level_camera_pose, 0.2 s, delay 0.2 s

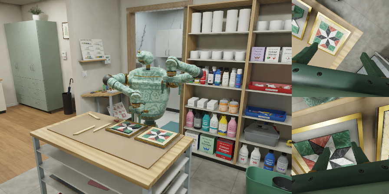R -78 601 1519, 0 100 0, 83 0 -56, 55. L 177 337 1398, 0 100 0, 96 0 -28, 110. Base. Camera 1555, 0 26 97, 100 0 0
R481650630500600500583500444055 L544584599500600500596500472110 B500500500

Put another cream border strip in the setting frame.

R459649627500600500583500444037
